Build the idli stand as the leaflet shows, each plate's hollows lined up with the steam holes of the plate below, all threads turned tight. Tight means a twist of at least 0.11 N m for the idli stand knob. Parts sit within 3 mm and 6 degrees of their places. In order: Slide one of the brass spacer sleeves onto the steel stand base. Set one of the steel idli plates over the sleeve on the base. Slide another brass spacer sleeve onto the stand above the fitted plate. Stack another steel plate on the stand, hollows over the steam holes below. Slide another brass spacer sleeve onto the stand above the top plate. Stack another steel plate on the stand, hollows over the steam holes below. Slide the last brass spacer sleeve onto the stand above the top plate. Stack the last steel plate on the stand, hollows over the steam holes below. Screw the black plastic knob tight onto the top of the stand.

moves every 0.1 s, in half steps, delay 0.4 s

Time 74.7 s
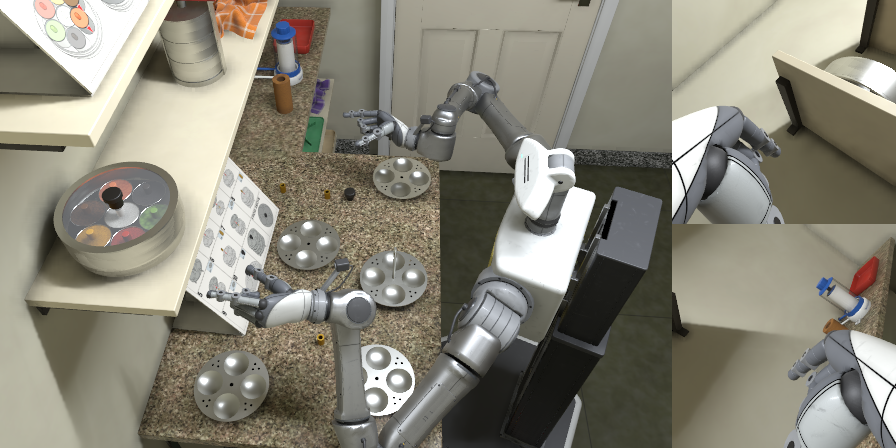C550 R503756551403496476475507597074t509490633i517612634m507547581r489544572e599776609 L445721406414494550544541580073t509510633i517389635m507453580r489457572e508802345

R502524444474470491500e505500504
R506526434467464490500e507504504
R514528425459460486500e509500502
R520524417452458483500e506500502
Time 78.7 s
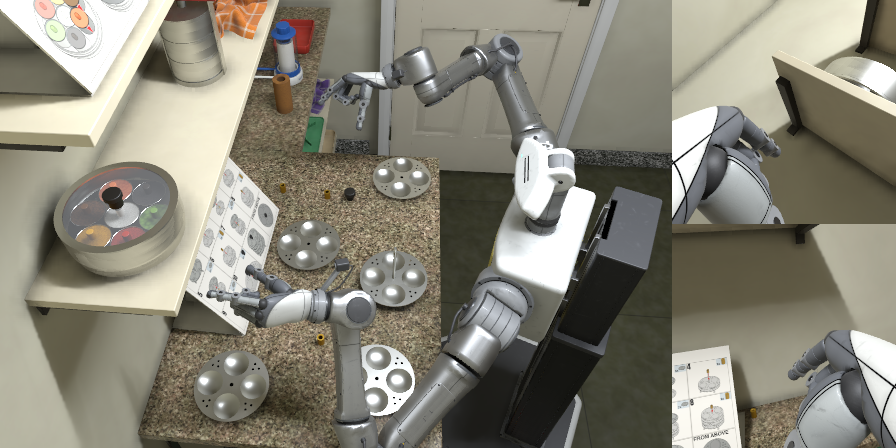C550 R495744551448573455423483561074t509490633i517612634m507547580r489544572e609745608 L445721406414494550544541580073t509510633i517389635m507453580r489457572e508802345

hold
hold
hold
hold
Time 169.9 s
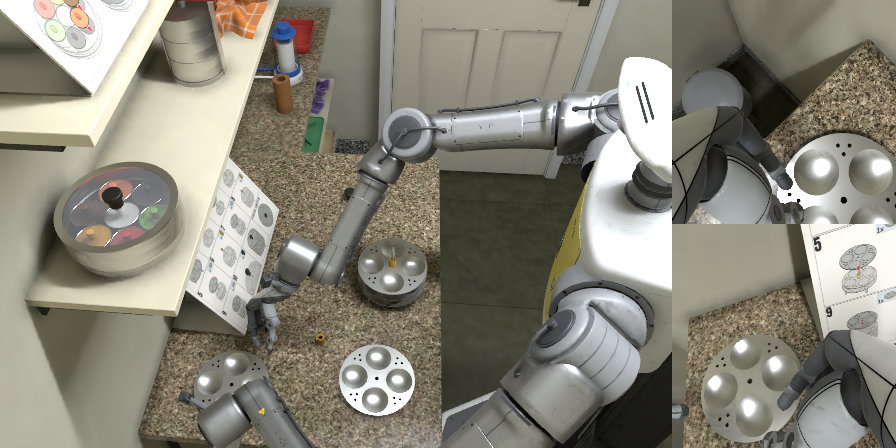C550 R448794411500569427427549547013t515530634i516572636m507546580r489543571e533699474 L432803377506559580527422556006t516465634i517434636m507453580r489456572e507726300

R506502502
hold
hold
hold
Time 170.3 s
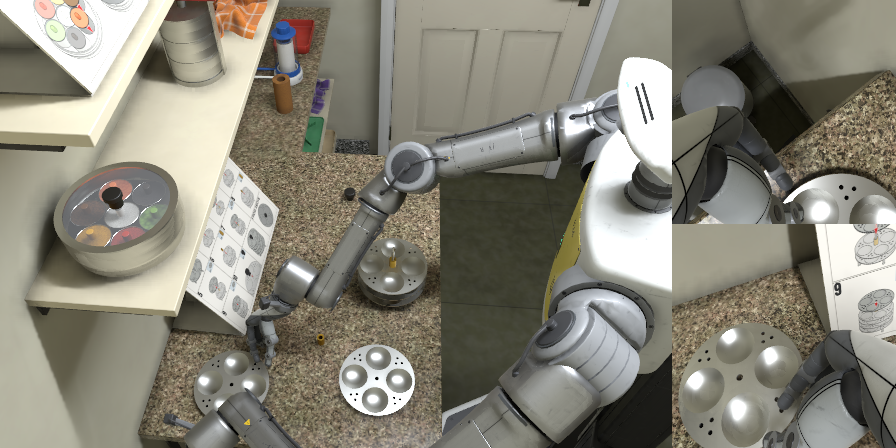C550 R446807410498571430428547550013t515530634i516572636m507546580r489543571e535710464 L425807372500558581522421557006t516465634i517434636m507453580r489456572e506727304

hold
L505496504
L505496507
hold
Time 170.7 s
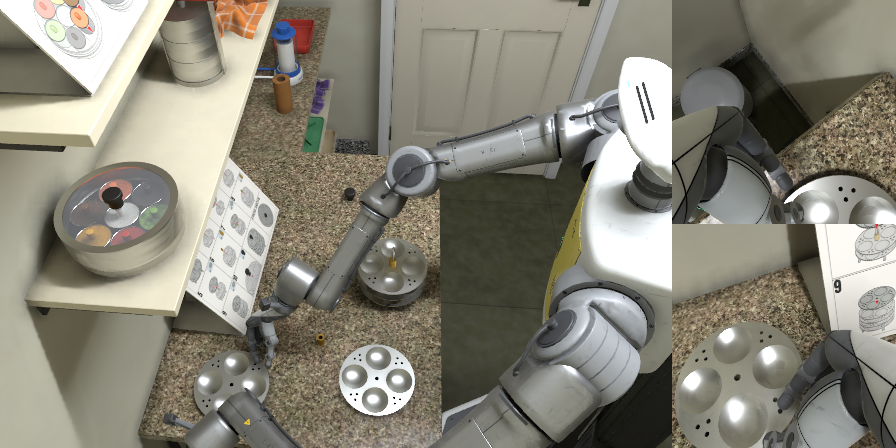C550 R446808410497571430428547551013t515530634i516572636m507546580r489543571e535711463 L425807372499559581522421557006t516465634i517434636m507453580r489456572e506727304

hold
hold
R512510502
R514526502e516538487 L504496501
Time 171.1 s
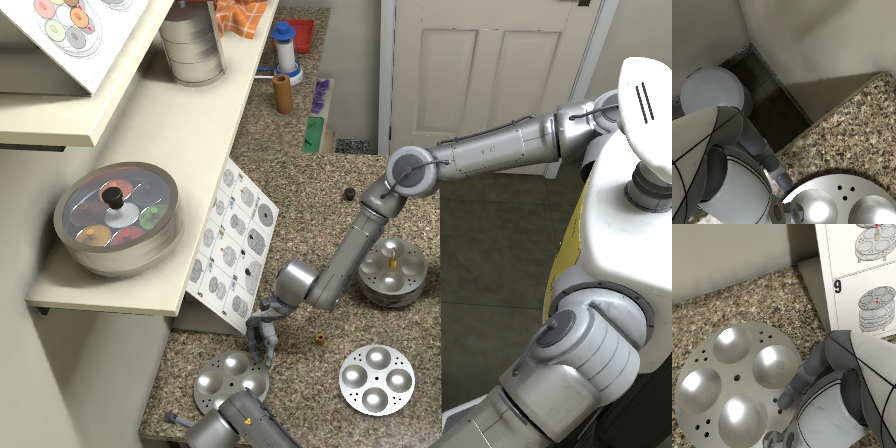C550 R446808410497571430428547551013t515530634i516572636m507546580r489543571e535711463 L425807373499559581522421557006t516465634i517434636m507453580r489456572e506727304

R513530500e520548480
R509524502e518540476
R509514502 L505500504
Ri500502500 L504504511
L505512522
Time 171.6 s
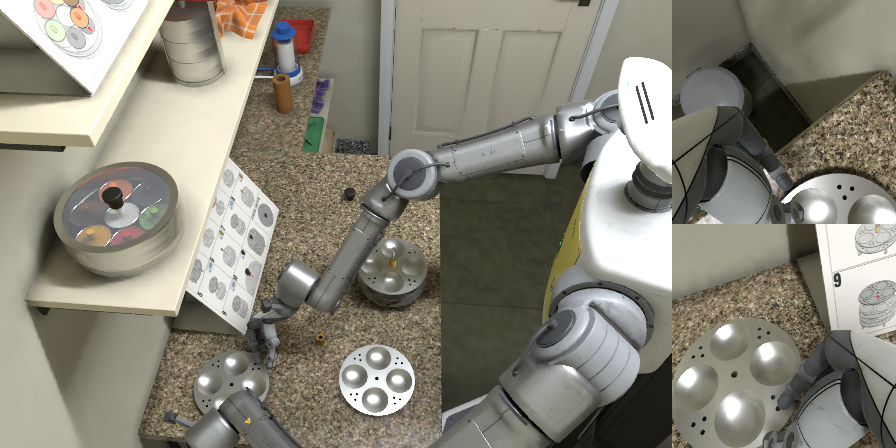C550 R447811410498571430428547551013t515530634i516572636m507546580r489543571e536714462 L425807373499559581522421557006t516465634i517434636m507453580r489456572e506728304

Ri500503500 L505516531
Ri499504501 L506518534
R508496499i499505501 L507514532
L506508518
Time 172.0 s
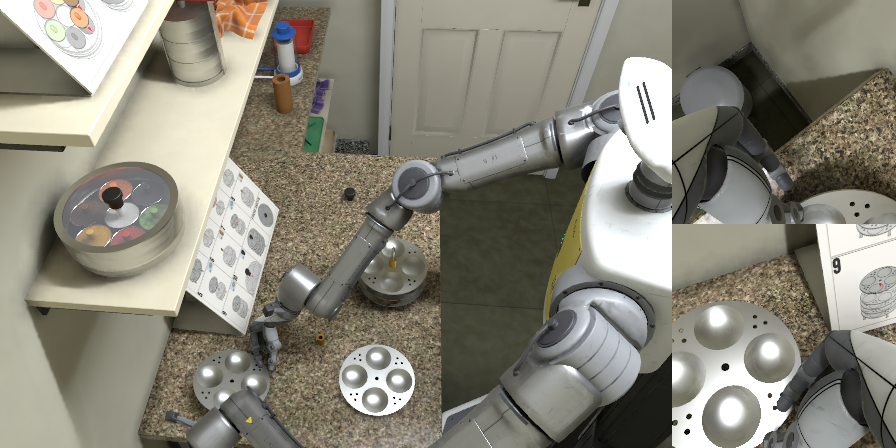C550 R447814410497571430428547551011t515530634i517569635m507546580r489543571e538719460 L426808374499559581522421557006t516465634i517434636m507453580r489456572e506728305

Ri499506501 L505502507
hold
hold
Ri498506501 Lt500497500i500504500
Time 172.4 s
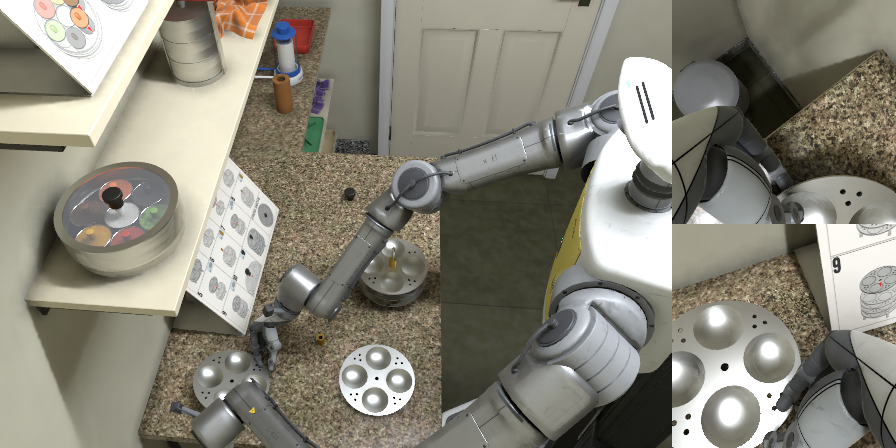C550 R447815410497571430428547551011t515530634i517569635m507547580r489543571e538719460 L426812380500559581522421557006t516465634i517434636m507453580r489456572e505731310

Ri498507501 Lt501496500i501505500
Lt501496500i501506500
Lt501496500i501506500
Ri499508502 Li501506500
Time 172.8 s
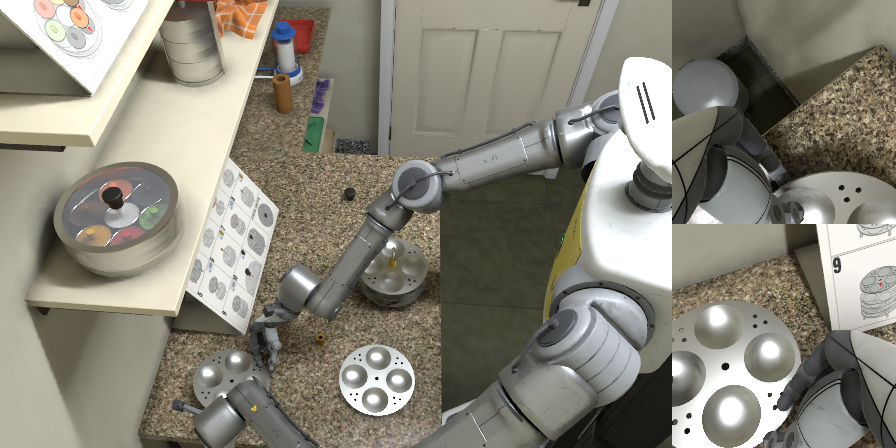C550 R447814410497572430428547551012t515530634i517569635m507547580r489543571e538719460 L426812381499559581522421557006t516465634i517434636m507453580r489456572e505731310

Lt500497500
Lt501496500
Lt500495498i501508497r500500499
Ri498509501 Lt501483493i503521491m500500497r500500497
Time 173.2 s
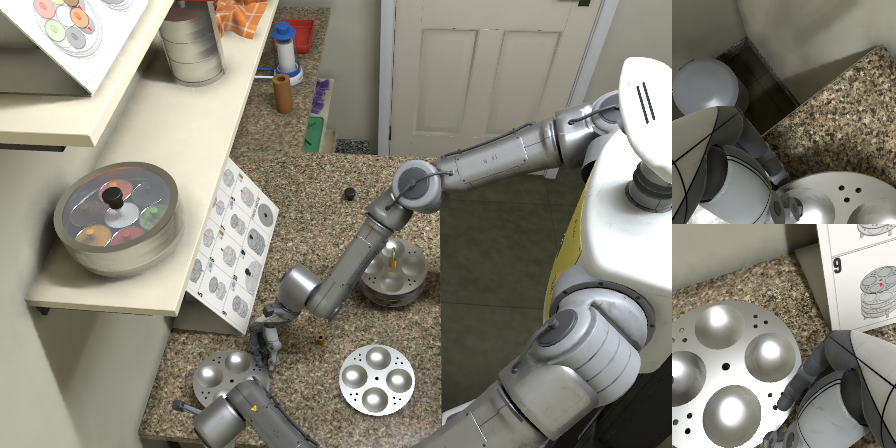C550 R447814410497571430428547551012t515530634i516569635m507547580r489543571e538719460 L426812381499559581522421557000t517461634i518439636m507453580r489456572e505731310

Lt503472487i506531484
R507486501 Lt504469485i506533482m500500496r500500497
R507466501 Lt503472487i504530484m500500497r500500497
R508448522 Lt502480492i504521491m500500497r500500497
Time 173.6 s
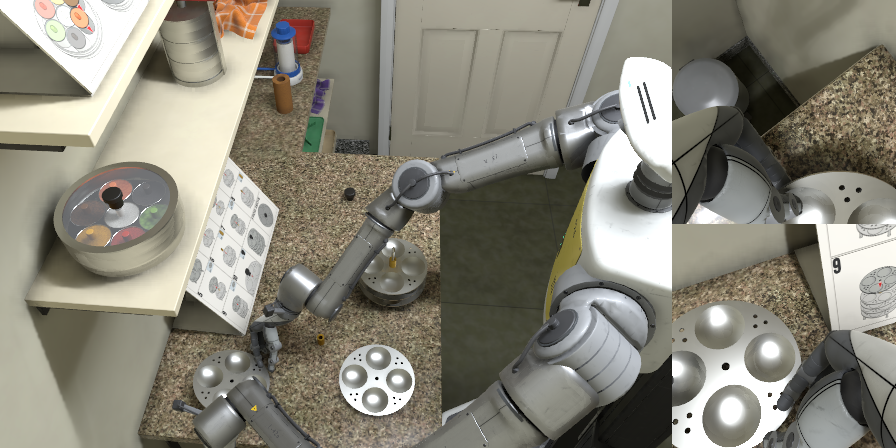C550 R447814410497571430428547551012t515530634i517570635m507547580r489543571e538718460 L426812381499559581522421557000t517459635i518443636m507453580r489456572e505731310

R509442560i500497500 Lt502483493i503518492m500500497r500500497
R511444593i501494499e496444586 L504492501503500500500t501483493m500500497r500499497
R509450601i501494499e501446577 L504484501507500498500t502482493i504519492m500500497r500499497
R509464579e503460552 L503476500511500496500t502481493m500500497r500499497
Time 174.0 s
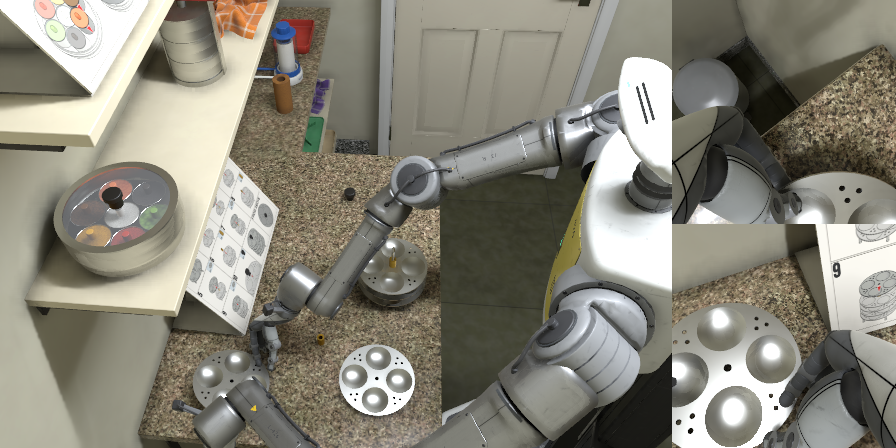C550 R447812410497572430428547551015t515530634i515577636m507547580r489543571e538716463 L426813381499559581522421557000t517458634i518445635m507453576r489456568e505731311

R509480539i500498500 L501472498516500493500t502481493m500500497r500499497
R508492509 L501470496519500493500t502479491i504521490m500500497
L501470496519500493500t503475489i505524488m500499498r500499498
L503470497517500496500t503471487i505527486e493490496
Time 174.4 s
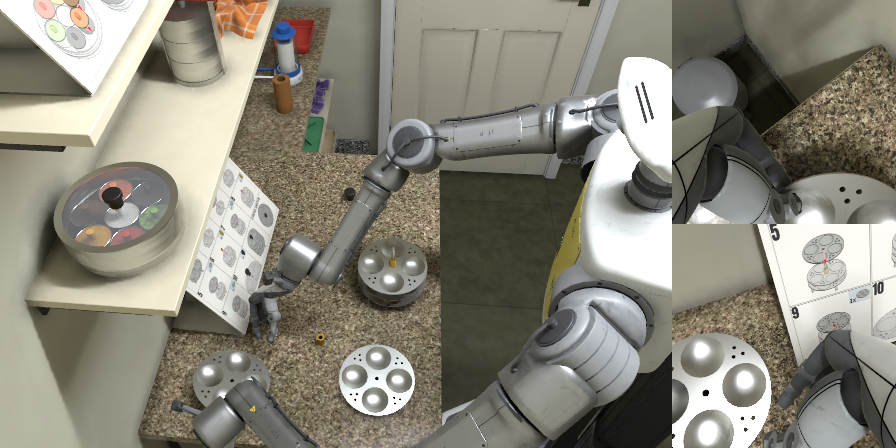C550 R447802425497572430428547551013t515530634i516573636m507547580r489543571e537706480 L426811381500557582522420556000t517458634i518445635m507453572r489455564e506731310

L504474501514500496500t504468485i506529485m500499499
L503480503510502498500t504466484i506530484
Lt504467483i506530483
L503494500501500498500t504466483
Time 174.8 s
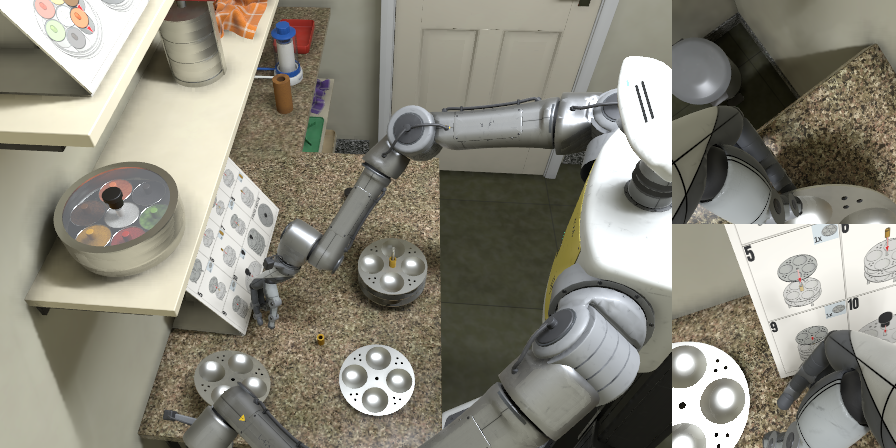C550 R448799430497571430428547551013t515530634i516571636m507547580r489543571e537703484 L426806380502547588517413546000t517460634i518446635m507452568r489454561e506730307

L504498501t504467483
Lt504467484
Lt504467484
Lt504467484
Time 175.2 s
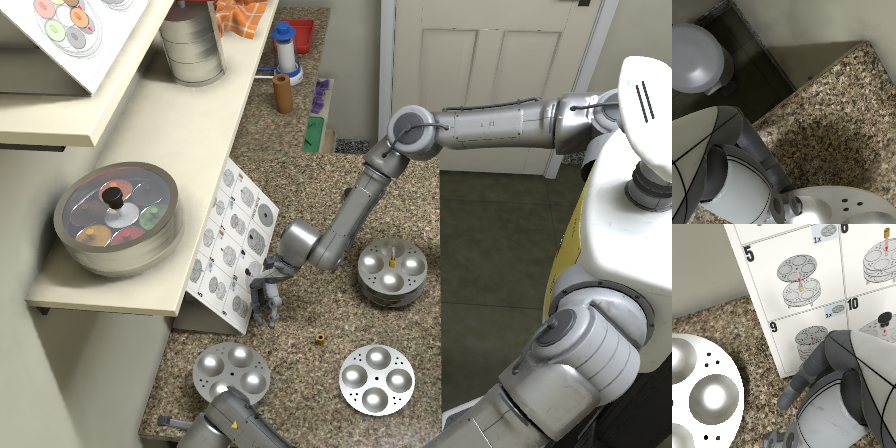C550 R448799431497571430428547551012t515530634i516571636m507547580r489543571e537703484 L426802381503541591516410540000t517459634i518446635m507451568r489454560e505728306

R509496502 L506496500t504467484
R512496502 Lt504467484
Lt504467484
Lt504467484
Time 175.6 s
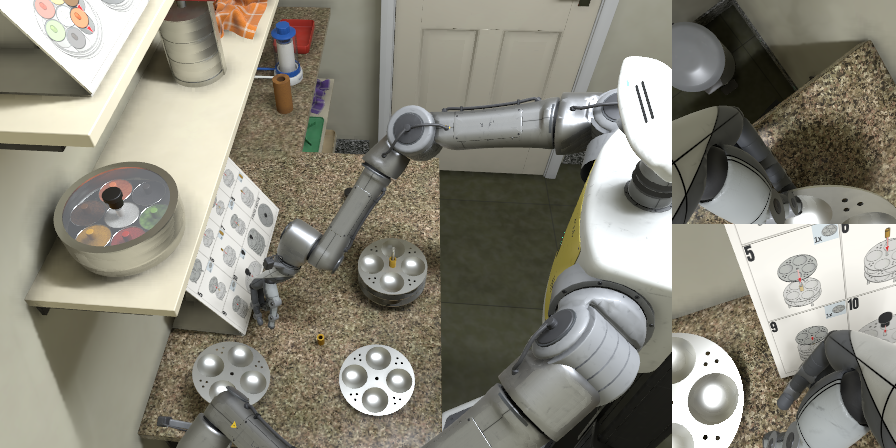C550 R448799430497571430428547551012t515530634i516571636m507547580r489543571e537703484 L426802381503540591515409540000t517459634i518446635m507451568r489454560e505728306

Lt504467484
Lt504467484i506529484
R508494506 Lt504467484
R509486518 L504496501501498498500t504467484
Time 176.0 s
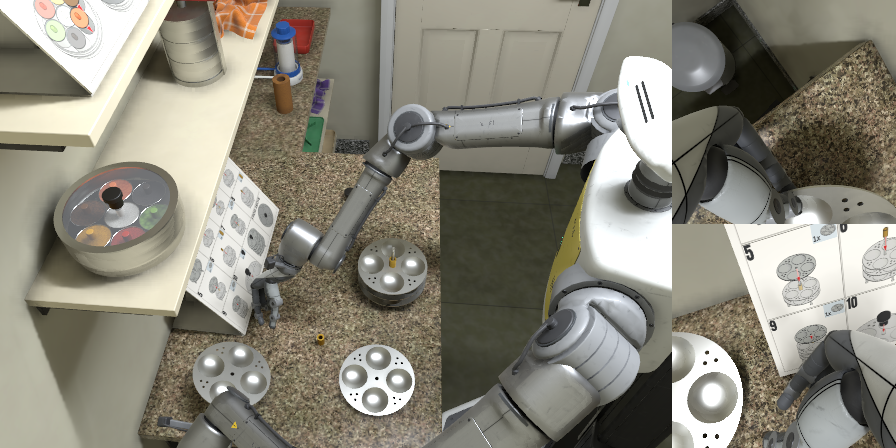C550 R448799431497571430428547551012t515530634i516571636m507547580r489543571e538703485 L426802381503541591515409540000t517459634i518446635m507451568r489454560e506728306

R513480534 L504496501500496497500t504467484
R517484551 L504496501498494493500t504467483
R519492571 L504496501498494490500t504467483
R521498586e510484537 L506496500499492489500t504467483
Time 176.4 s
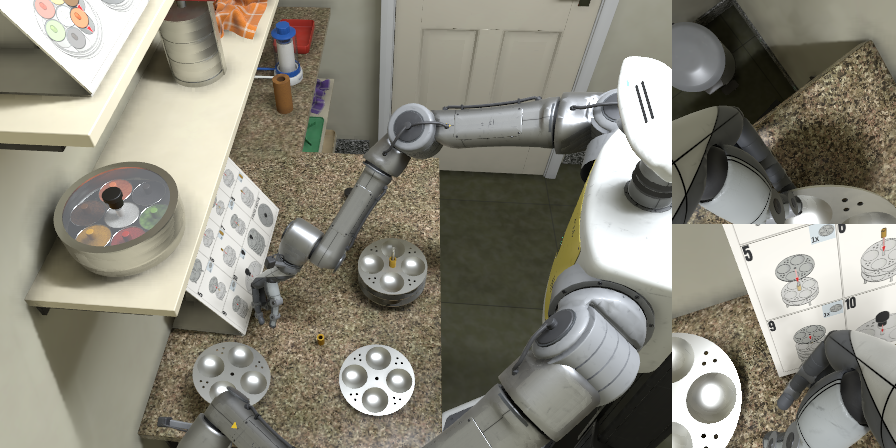C550 R448799431497572430428547551012t515530634i516571636m507547580r489543571e538703485 L426802380503540591515409540000t517459634i518446635m507451568r489454560e506728306

R525500592e515478539 L516490503500496487500t504467484
R524502589 L539478507503510484500t504467484
R522504579 L561466518504526483500t504467484
R521506565 L577466526504534485500t504467483
